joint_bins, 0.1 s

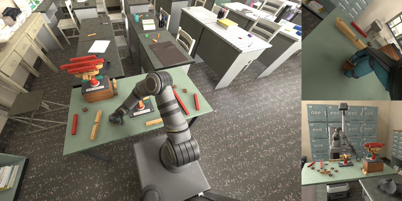R joints 0 53 33 111 -26 -5 -25, 407 285 20, 1 0 -100, 40 92 0, 28, tips 14 20 105, 18 60 105, 4 60 106. Torso joints 585. Base. Head -17 55. Camera 9 138 767, 55 -17 -82, -30 -96 0

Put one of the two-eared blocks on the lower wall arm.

128 128 128 128 128 128 128 41 128 128 128 128 128 128 128 128 128 128 128 128 128 128 128
